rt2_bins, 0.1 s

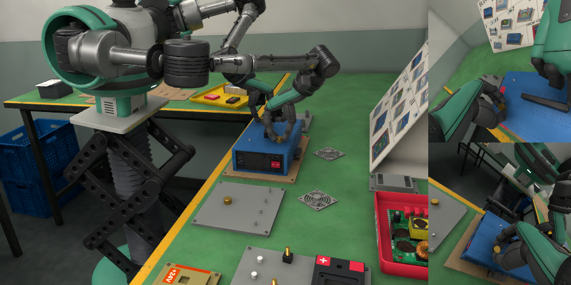R 487 -40 93, 0 -1 -100, -99 12 0, 12, tips 15 33 124, 24 60 125, 7 61 125, -10 40 66, -21 39 60. L 403 96 90, 1 1 -100, -66 -75 -1, 14, tips 15 -32 124, 24 -60 125, 6 -61 125, -10 -40 66, -21 -39 59. Base. Camera 681 -938 492, -36 84 -41, 93 36 -8

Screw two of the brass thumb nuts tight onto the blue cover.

0 128 128 128 128 127 87 255 129 133 126 128 126 127 128 126 127 128 128 128 128 128 128 128 128 128 128 129 86 255 128 122 126 128 131 127 128 131 126 128 128 127 128 128 127 128 128 128
